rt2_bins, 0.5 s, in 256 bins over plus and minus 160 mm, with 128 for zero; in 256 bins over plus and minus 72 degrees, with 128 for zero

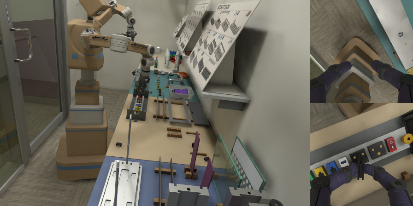R 362 -391 101, -6 21 -98, 63 77 13, 4, tips 0 -11 145, 0 10 146. L 350 234 282, 0 0 -100, 70 -71 0, 32, tips 0 24 146, 0 -24 147. Base. Camera 81 -1691 627, 26 88 -40, 96 -23 12

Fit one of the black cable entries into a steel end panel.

0 151 209 127 110 128 155 255 128 128 128 128 128 128 128 129 128 128 128 128 190 128 128 128 128 128 128 128 128 128
